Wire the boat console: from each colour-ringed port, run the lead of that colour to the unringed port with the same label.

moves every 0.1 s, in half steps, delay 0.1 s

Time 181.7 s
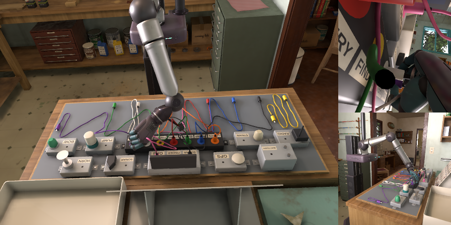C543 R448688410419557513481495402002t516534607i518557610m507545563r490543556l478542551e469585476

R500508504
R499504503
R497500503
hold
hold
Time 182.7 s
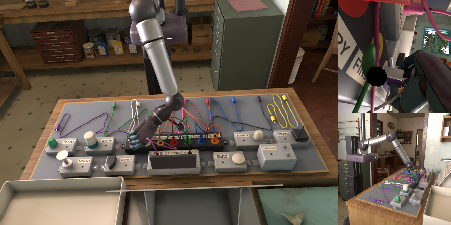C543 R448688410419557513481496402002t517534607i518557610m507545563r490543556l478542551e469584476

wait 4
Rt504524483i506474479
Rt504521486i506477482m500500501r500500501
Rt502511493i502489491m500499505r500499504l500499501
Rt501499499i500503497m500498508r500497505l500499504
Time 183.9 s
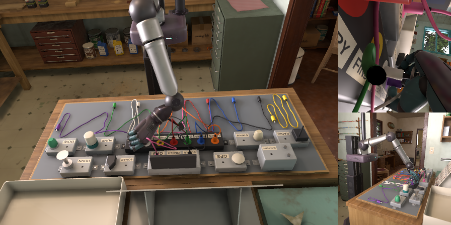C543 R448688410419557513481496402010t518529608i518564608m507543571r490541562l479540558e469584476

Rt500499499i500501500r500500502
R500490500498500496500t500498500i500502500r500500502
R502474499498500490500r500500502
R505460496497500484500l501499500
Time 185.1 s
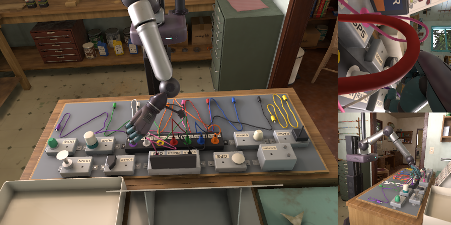C543 R451676407430571511481496402015t517526607i517568608m506544574r490541566l479539559e463571481

hold
hold
hold
R496500502
R494500502
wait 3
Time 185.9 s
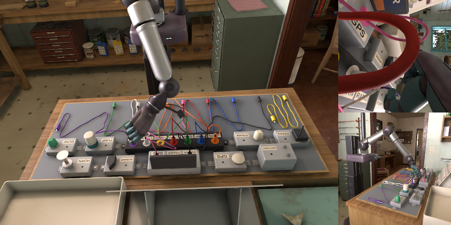C543 R450676407430571511481496402015t517526607i517568608m506544574r490541566l479539559e462571481

R499494503t500501500i500499500
R502474504t500503499i500498499
R507448506499502498500t500506498i500494498m500500498r500500498l500501498
R529420516495510487500t500502499i500498499m501500500r500499500l500501500
R555404531490522476500t501505498i501495498m500500498r500500498l500501499
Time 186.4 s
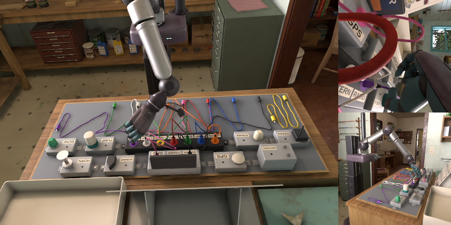C543 R451673407430571511480496402011t517529606i518566607m506544574r490541565l479539559e462569482

R583406547483532464500t500498501i500502501m500500501r500500501l500500501
R606420559478538457500t500497501
R621438566475542452500i499503502
R630454571473542453500
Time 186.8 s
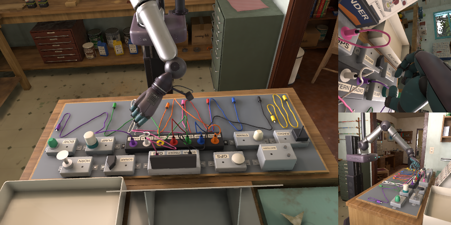C543 R462660413444582514466492406010t518530606i518565607m506544574r490540565l479540559e462557488

R633464572472542453500
R633470574470540456500
R633474574470540456500
R633480574468538455500
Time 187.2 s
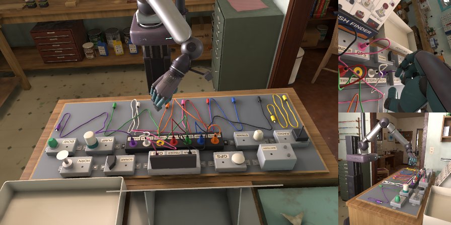C543 R484654424470595509444490418012t518528606i517566608m506544574r490540566l479539559e466550494

R634484576466538456500
R634488576463536455500
R631492573463536455500
R622496568461534454500
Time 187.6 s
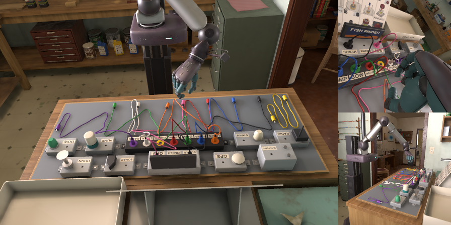C543 R507651435494600494426492434012t518528606i517566608m506544574r490540566l479539559e473546498

R597500554466530460500
R572502541473522468500
R541502524482514479500
hold
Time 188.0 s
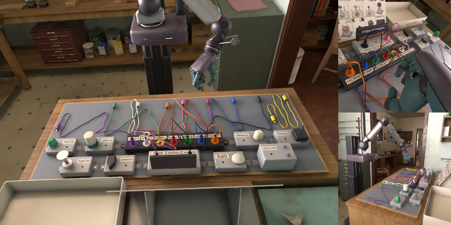C543 R525651443513596474414498448012t518528606i517566608m506544574r490540566l479539559e480545500

hold
R499498503
hold
hold
B500504500
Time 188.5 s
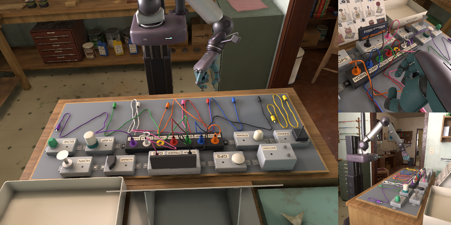C543 R528651444517594470413500451012t518528606i517566608m506544574r490540566l479539559e481545500

B499515500
B498531499
B498544498
B498549498
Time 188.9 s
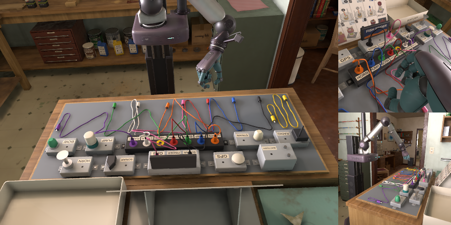C543 R532651444517594470413500451012t518528606i517566608m506544574r490540566l479539559e487545501

B498545498
B498534499
B499518499
hold
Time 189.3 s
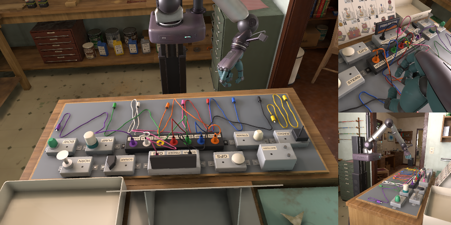C543 R553651445516594470413500451012t518528606i517566608m506544574r490540566l479539559e505545501

hold
hold
hold
hold
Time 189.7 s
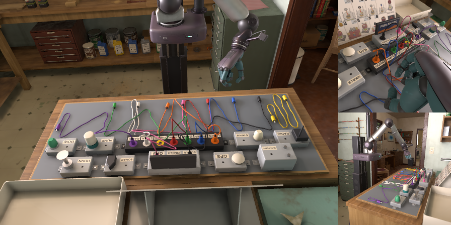C543 R551651445517594470412500452012t518528606i517566608m506544574r490540566l479539559e506544502

hold
hold
hold
R523510503504512498500
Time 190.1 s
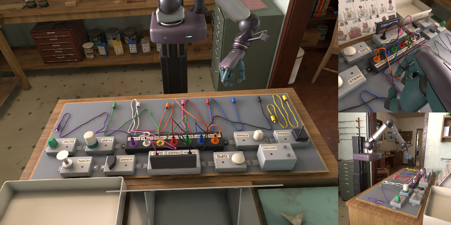C543 R552651445516594470413500451012t518528606i517566608m506544574r490540566l479539559e506545501

R554522503505524496500
R595542503507540495500
R621558503504548494500
R637572505500550496500
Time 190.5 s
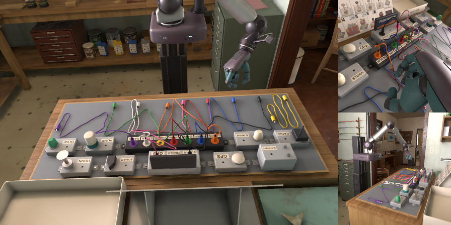C543 R559654445515594471408502461012t518528606i517566608m506544574r490540566l479539559e512550498

R642580507493548494500
R640590508483542496500
R636598508474538496500
R616612507468530496500
